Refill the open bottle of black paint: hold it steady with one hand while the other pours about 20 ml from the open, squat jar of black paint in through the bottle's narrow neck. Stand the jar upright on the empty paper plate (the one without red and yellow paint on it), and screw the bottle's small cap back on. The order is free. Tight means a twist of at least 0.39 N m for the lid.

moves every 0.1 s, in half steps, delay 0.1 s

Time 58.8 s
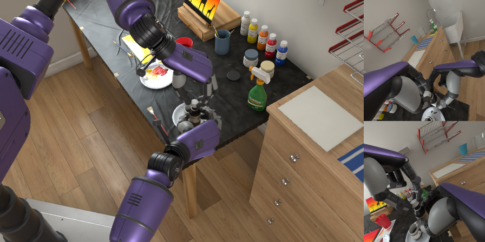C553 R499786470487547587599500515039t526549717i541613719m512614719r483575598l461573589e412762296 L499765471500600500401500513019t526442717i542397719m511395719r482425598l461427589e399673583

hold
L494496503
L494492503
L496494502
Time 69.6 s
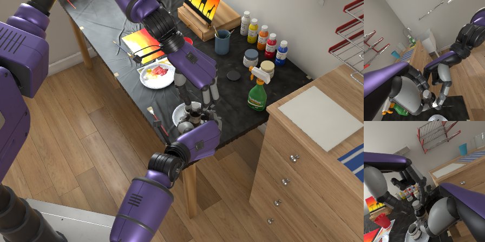C553 R499786469487547587599499515038t527549717i541614719m512614719r483575598l461573589e412762296 L499769471500600499414501550037t526450718i541387719m511386719r483429615l463432604e392664583

Rt501523494 L496500504503458500500e548494468
L497500503503456500500e556502467
L497498500501450501500e567500458
L496500499503440503500e584498446
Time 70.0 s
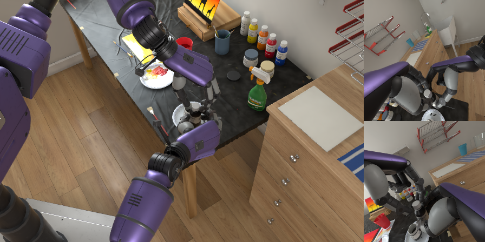C553 R500786469488547587599499514038t526549717i541613719m512614719r483575598l461573589e412762296 L499769471501600499402501518037t526450718i541387719m511386719r483429615l463432604e396664581

L494502500503434503500e590472425
L496502499503430503500
L497500497503428503500
L497498497504434504500t500494500i500505500m500504501
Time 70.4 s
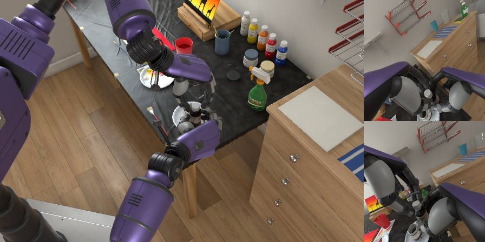C553 R500786470487547587599499515038t526549717i541613719m512614719r483575598l461573589e412762296 L499769471501600498406501466037t526450718i541387719m511386719r483429615l463432605e408660570

L499498499506462503500e562466413
Lt500495500i500505500m500505500
Lt500495500i500505500m500506500
Lt500500499i500501500m500506500
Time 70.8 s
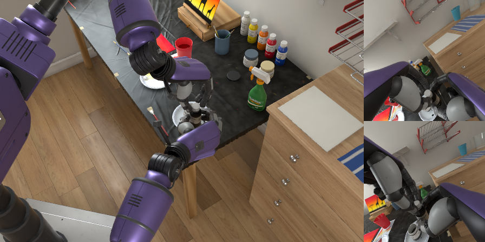C553 R500787469487547587599500515038t526549717i541613719m512614719r483575598l461573589e412762296 L499769471501600500417501444026t526444718i541392720m511392719r483429615l463432605e417652557

Lm500505500
L497500500m500506500
Lm500506499
Lt500501501m500506500
